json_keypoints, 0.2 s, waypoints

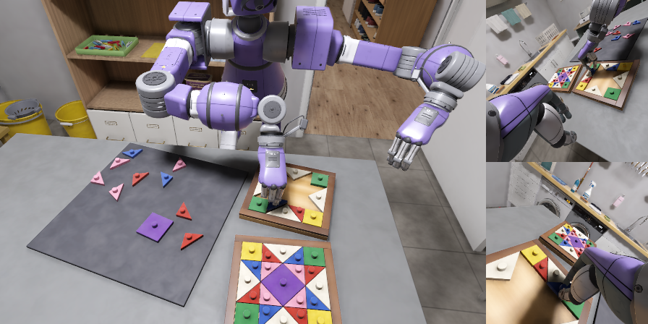R 521 112 49, 0 0 -100, 100 9 0, 2, tips 15 34 125, 16 58 126, 7 44 68, -10 41 60. L 446 404 151, 0 0 -100, -76 65 0, 25, tips 15 -27 124, 21 -67 125, 4 -67 125, -12 -67 122. Base. Camera 1040 86 638, -74 -8 -67, -11 99 1
{"right": {"points": [521.3, 111.4, 169.0, 510.6, 110.7, 49.0, 532.3, 112.8, 49.0], "thumb": [15.0, 34.2, 124.9], "index": [15.7, 58.4, 126.0], "middle": [6.7, 43.8, 67.5], "ring": [-9.7, 41.2, 59.8]}, "left": {"points": [445.1, 403.7, 270.6, 428.5, 418.3, 150.5, 462.8, 388.9, 150.7], "thumb": [15.0, -26.8, 124.5], "index": [21.0, -66.9, 125.5], "middle": [4.1, -67.0, 125.2], "ring": [-12.4, -67.1, 121.6]}, "base": [0.0, 0.0, 0.000]}

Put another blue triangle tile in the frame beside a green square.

{"right": {"points": [522.8, 110.0, 163.0, 513.2, 109.2, 43.0, 533.1, 111.1, 43.0], "thumb": [15.8, 40.4, 123.5], "index": [16.6, 52.4, 124.1], "middle": [6.6, 43.6, 68.0], "ring": [-9.7, 41.3, 59.8]}, "left": {"points": [445.0, 403.8, 270.7, 428.6, 418.2, 150.6, 462.5, 389.1, 150.8], "thumb": [15.2, -26.8, 124.5], "index": [20.9, -67.0, 124.6], "middle": [4.1, -66.5, 125.4], "ring": [-12.5, -67.0, 121.7]}, "base": [0.0, 0.1, 0.000]}
